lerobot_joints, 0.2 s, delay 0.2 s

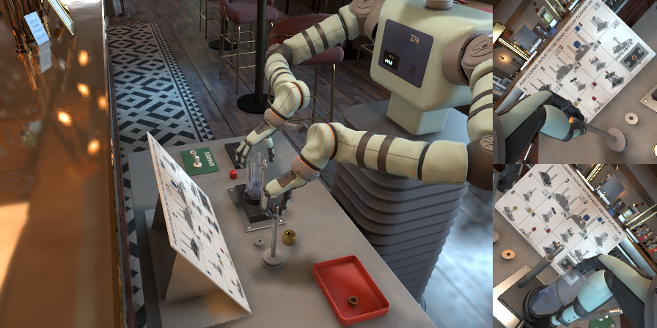R joints 61 25 -68 97 60 -104 113, 480 0 167, 0 0 -100, 100 -1 0, 74, tips 12 -4 105, 20 82 106, 5 83 105. L joints 56 61 -66 107 61 -74 90, 510 220 175, -1 0 -100, -100 0 1, 3, tips 12 -31 105, 20 -48 106, 5 -47 105. Torso joints 351. Base. Camera 783 818 750, -26 -78 -56, -95 31 1
{"right_j1.pos": 61.4, "right_j2.pos": 24.9, "right_j3.pos": -67.7, "right_j4.pos": 97.5, "right_j5.pos": 59.7, "right_j6.pos": -103.6, "right_j7.pos": 113.3, "right_grip.pos": 92, "right_thumb_x.pos": 12.3, "right_thumb_y.pos": -3.7, "right_thumb_z.pos": 104.5, "right_index_x.pos": 20.1, "right_index_y.pos": 82.4, "right_index_z.pos": 105.6, "right_middle_x.pos": 5.1, "right_middle_y.pos": 82.9, "right_middle_z.pos": 105.2, "left_j1.pos": 56.0, "left_j2.pos": 60.7, "left_j3.pos": -66.4, "left_j4.pos": 107.4, "left_j5.pos": 60.5, "left_j6.pos": -74.5, "left_j7.pos": 89.8, "left_grip.pos": 4, "left_thumb_x.pos": 11.9, "left_thumb_y.pos": -31.3, "left_thumb_z.pos": 104.6, "left_index_x.pos": 19.9, "left_index_y.pos": -47.9, "left_index_z.pos": 105.5, "left_middle_x.pos": 4.6, "left_middle_y.pos": -46.5, "left_middle_z.pos": 105.3, "t1.pos": 351.1, "forward.pos": 0.0, "left.pos": 0.0, "turn_left.pos": 0.0}

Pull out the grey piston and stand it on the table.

{"right_j1.pos": 61.4, "right_j2.pos": 24.9, "right_j3.pos": -67.7, "right_j4.pos": 97.3, "right_j5.pos": 59.7, "right_j6.pos": -103.5, "right_j7.pos": 113.2, "right_grip.pos": 91, "right_thumb_x.pos": 12.4, "right_thumb_y.pos": -3.0, "right_thumb_z.pos": 104.5, "right_index_x.pos": 20.0, "right_index_y.pos": 81.6, "right_index_z.pos": 105.4, "right_middle_x.pos": 5.1, "right_middle_y.pos": 83.2, "right_middle_z.pos": 105.0, "left_j1.pos": 55.1, "left_j2.pos": 60.0, "left_j3.pos": -66.6, "left_j4.pos": 106.7, "left_j5.pos": 58.9, "left_j6.pos": -73.6, "left_j7.pos": 89.8, "left_grip.pos": 0, "left_thumb_x.pos": 13.3, "left_thumb_y.pos": -44.3, "left_thumb_z.pos": 99.8, "left_index_x.pos": 18.2, "left_index_y.pos": -40.8, "left_index_z.pos": 103.4, "left_middle_x.pos": 4.6, "left_middle_y.pos": -40.3, "left_middle_z.pos": 102.3, "t1.pos": 351.2, "forward.pos": 0.1, "left.pos": 0.2, "turn_left.pos": 0.0}
